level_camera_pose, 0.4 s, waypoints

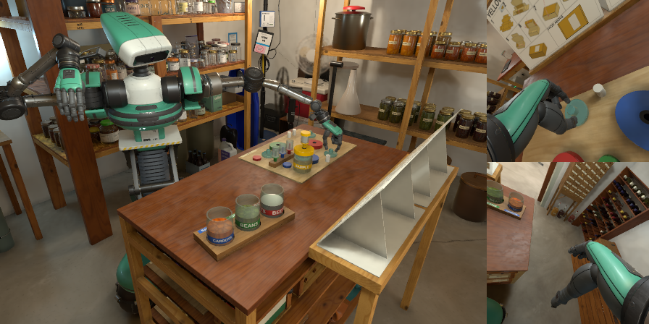R -527 327 1013, 0 100 0, 32 0 -95, 96, tips 15 -12 123, 21 106 124, 4 106 125, -13 107 122, -28 104 102. L 430 641 1429, 0 100 0, -86 0 50, 18, tips 15 -24 124, 15 -70 125, 6 -43 74, -9 -40 66, -22 -39 60. Base. Camera 686, 0 45 89, 100 0 0
R368582503500600500532500405096t500500500i500500500m500500500r500500500l500500500 L608660607500600500414500550018t500500500i500500500m500500500r500500500l500500500 B500500500

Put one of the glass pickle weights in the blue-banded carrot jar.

L608661607500600500414500550011t500495500i500506500l500500501
